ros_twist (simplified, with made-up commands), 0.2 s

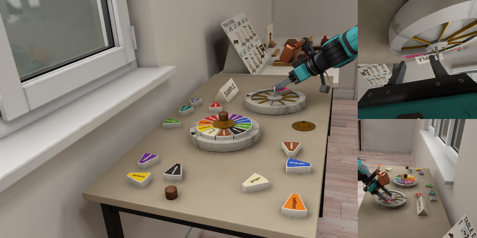R 511 -492 61, 73 -39 -57, 47 89 0, 61. Camera 551 712 447, 26 -89 -38, -97 -24 -10

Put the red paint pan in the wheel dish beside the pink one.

twist: {linear: {x: 0.120, y: 0.039, z: 0.185}, angular: {x: -0.18, y: 0.07, z: 0.37}}
gripper: {position: 0.061}
